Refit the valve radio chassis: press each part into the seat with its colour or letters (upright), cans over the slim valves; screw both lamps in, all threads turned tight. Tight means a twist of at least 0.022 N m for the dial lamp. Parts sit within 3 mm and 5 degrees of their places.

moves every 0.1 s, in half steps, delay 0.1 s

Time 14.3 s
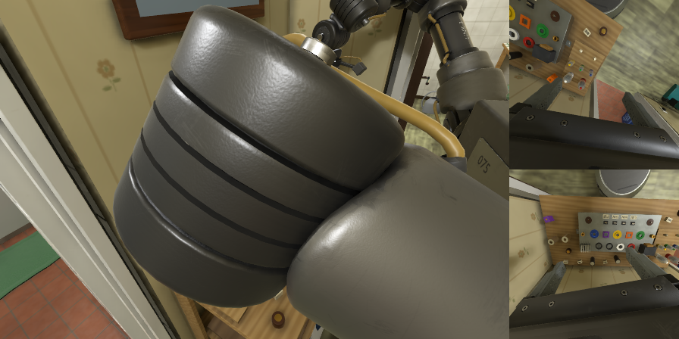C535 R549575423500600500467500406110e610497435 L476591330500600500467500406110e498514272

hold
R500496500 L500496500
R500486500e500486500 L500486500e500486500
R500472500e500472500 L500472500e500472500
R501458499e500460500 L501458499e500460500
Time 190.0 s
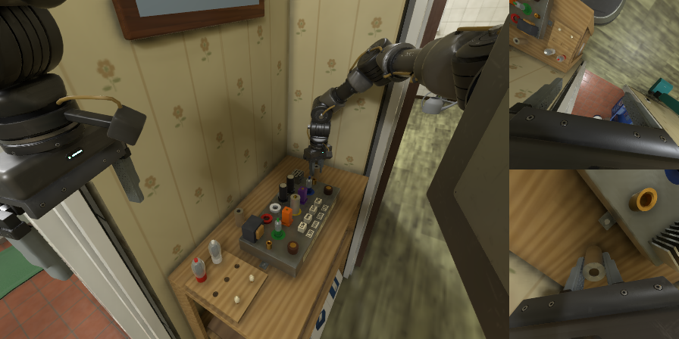C535 R559658461500600500411500455031e591541434 L449556299500600500471500404110e473479242

R486418464500464500500
R477414445500458500500
R472422433500456500500
R467430425499456499500
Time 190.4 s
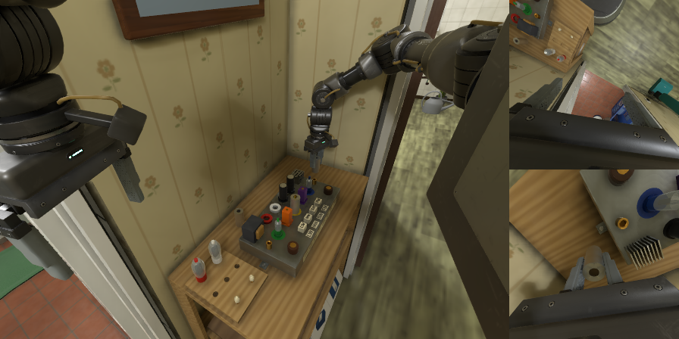C535 R556642454500600500423500436031e600533435 L449555299500600500471500404110e473479243

R465438422499456499500
R465446419499458499500
R466452420500460500500
R470468428500464500500
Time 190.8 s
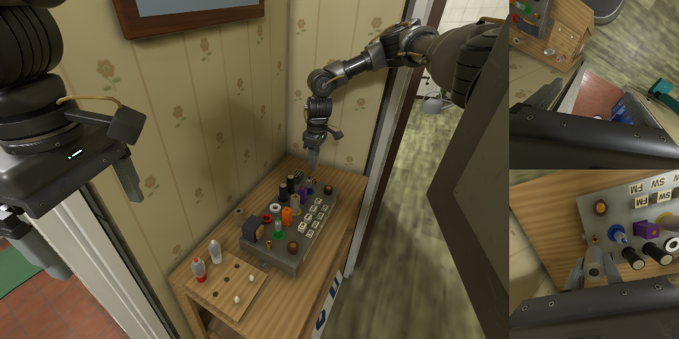C535 R549629438500600500447500415031e602530435 L449556299500600500471500404110e473479243

R475486442500472500500
R485504465499482499500
R494516484499490499500e484498503
R499514496
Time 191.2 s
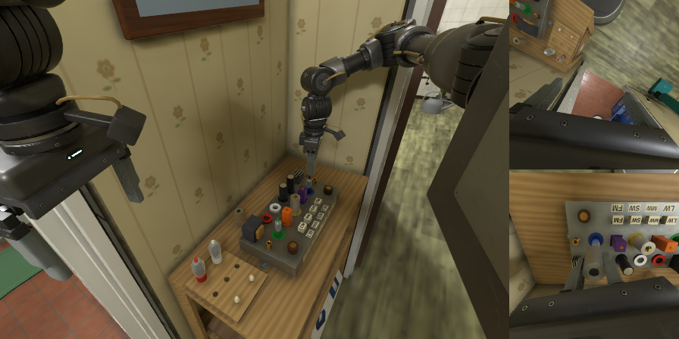C535 R544624426500600501465501406031e598530435 L449555299500600500471500404110e473479243

hold
hold
hold
hold
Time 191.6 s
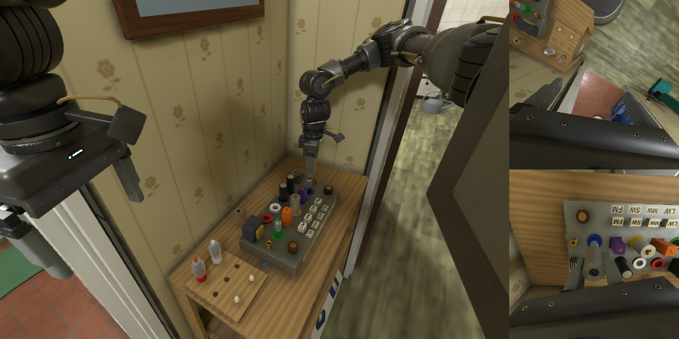C535 R544626426500600500467500405031e597530435 L449556300500600500471500404110e473479243

hold
R500514500
R500530500500500503500
R499548499
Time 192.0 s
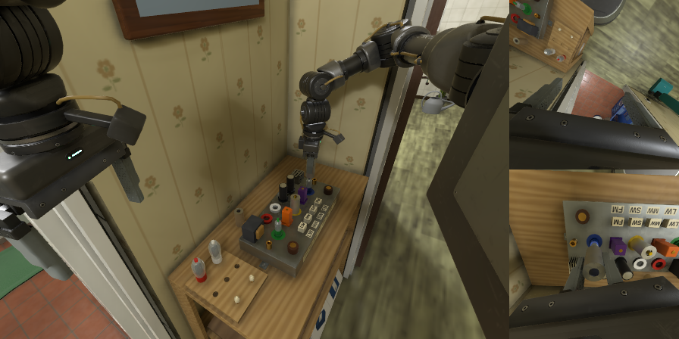C535 R544628426500600500467500406031e596530435 L449556299500600500471500404110e473479243

R500556500
R500554500
R500546500
R499532499
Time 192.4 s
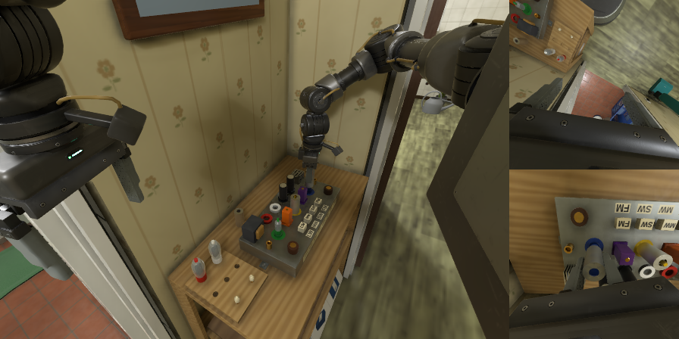C535 R544639426499600500467500406031e593534435 L449556299500600500471500404110e473479242

R500520500
R501512499
R500508500
R500506500
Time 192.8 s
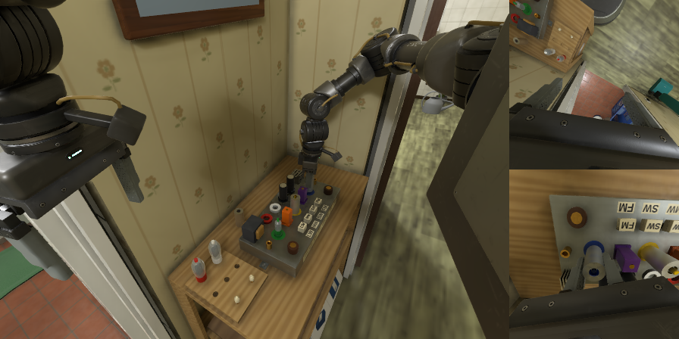C535 R544644425499600500467500406031e591536435 L449555299500600500471500404110e473479242

R500506500
R499506499
R499506499
R500508500
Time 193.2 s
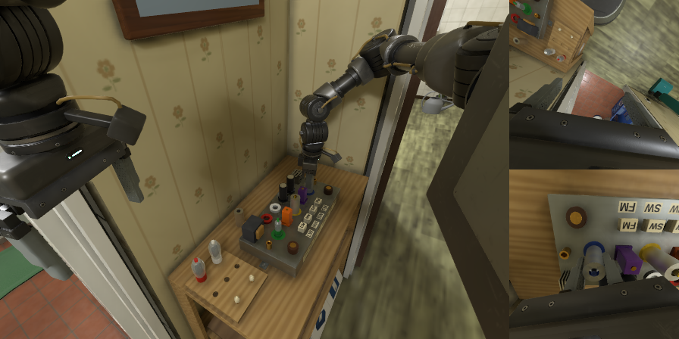C535 R544645426499600500467500406031e591536435 L449556299500600500471500404110e473479242

R501510499
hold
hold
R500510500
R500516500
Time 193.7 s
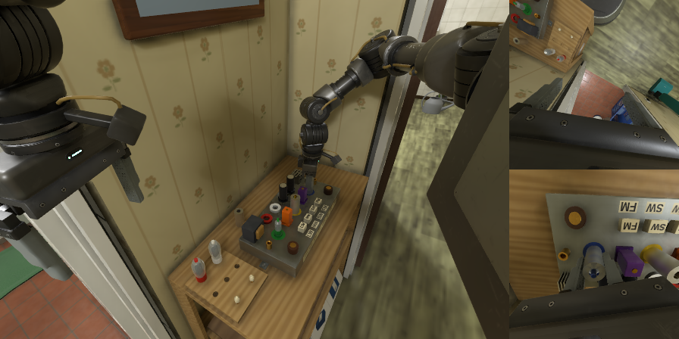C535 R544646425499600500467500406031e590537435 L449555299500600500471500404110e473479243

R500524500
R501530499
R501532499
hold
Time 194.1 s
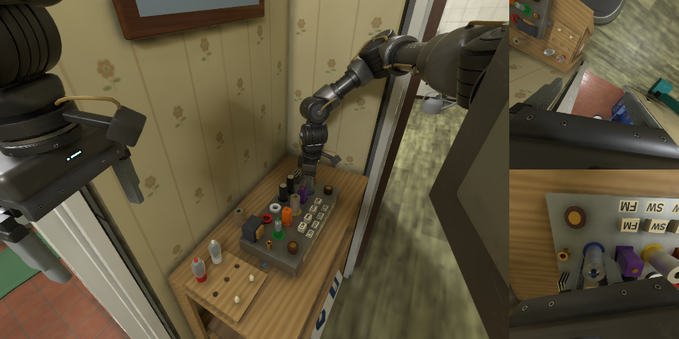C535 R543647426499600501467500406032e590537435 L449555298500600500471500404110e473479243

hold
hold
R503506500
R503498500
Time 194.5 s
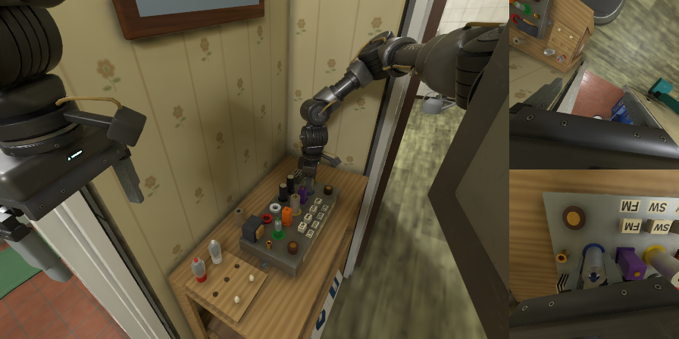C535 R544648425499600501467500406032e589538435 L449555299500600500471500404110e473479243

R500496500
R500496500
hold
hold
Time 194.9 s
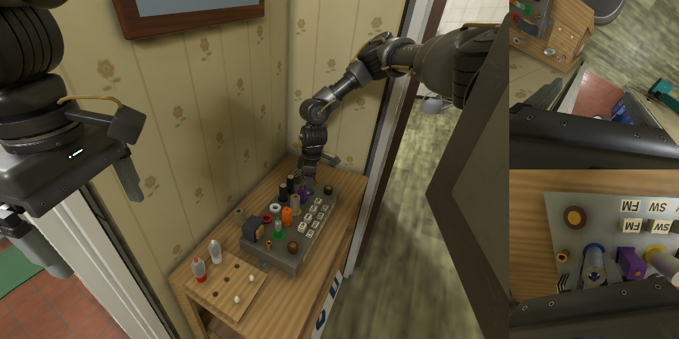C535 R544648426499600500467500405031e590538435 L449556300500600500471500404110e473479243

hold
hold
R500504500
R500508500
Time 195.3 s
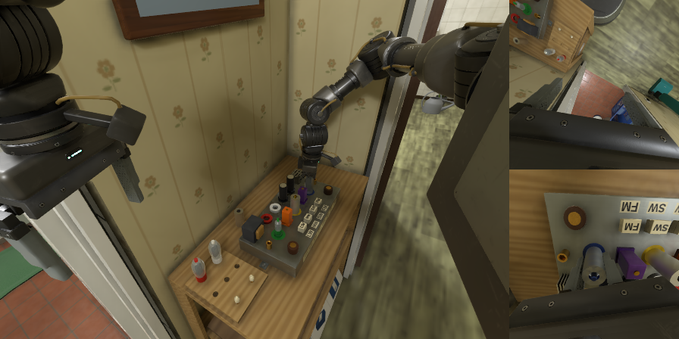C535 R544648426499600500467500406031e590538435 L449555299500600500471500404110e473479242

hold
hold
hold
hold
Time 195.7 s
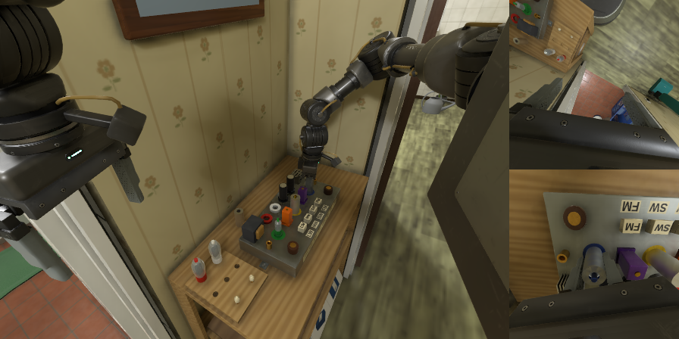C535 R544648426499600501467500406031e590538435 L449555299500600500471500404110e473479243

R501478499
R501450499
R500422500
R499410496
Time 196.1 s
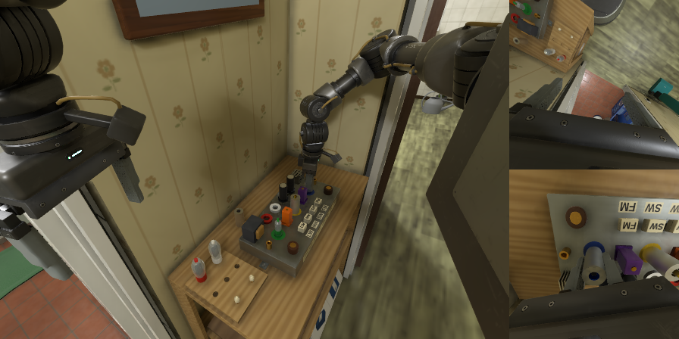C535 R544644426499600500467500406031e592536435 L449556300500600500471500404110e473479243

R490424482499494499500e504474502
R476446465500488497500
R457470440501482499500
R442486420500476500500
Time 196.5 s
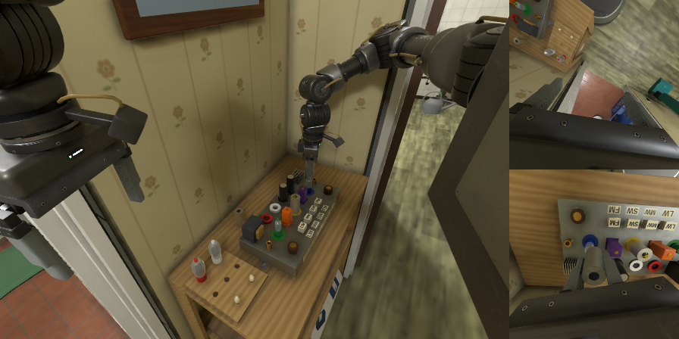C535 R542629423499600500470499405031e594531435 L449555299500600500471500404110e473479243

R436492407499472499500
R436494404499472499500e390504488
R434494403500472500500e383502481
R436496404500472500500e385504474
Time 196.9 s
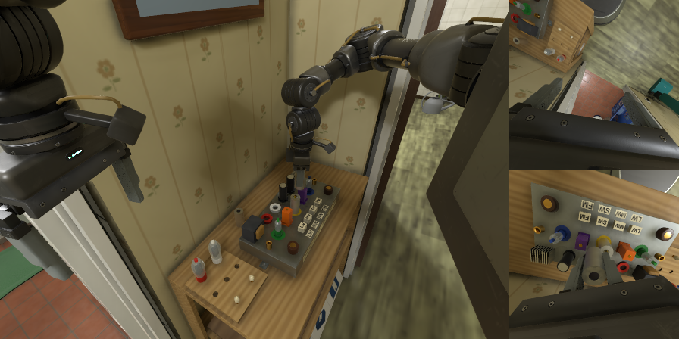C535 R531626407500600500487500401031e575532434 L449556300500600500471500404110e473479242

R439498405500472500500e387504467
R441500410499474501500e389494457
R449504425499478501500e407492460
R459508443500482500500
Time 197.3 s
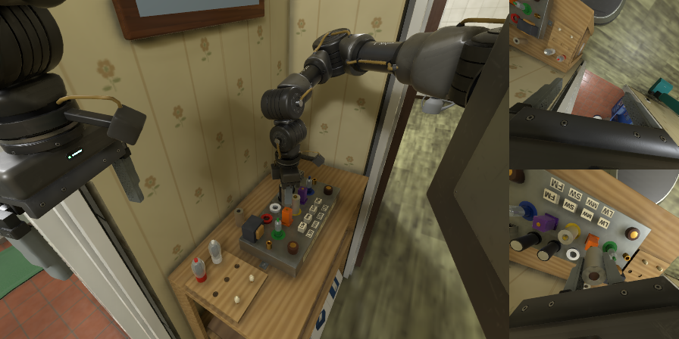C535 R518625387500600500507500400031e551532427 L449555299500600500471500404110e473479243

R475514463500488500500
R488516481
R497512494499498501500
hold
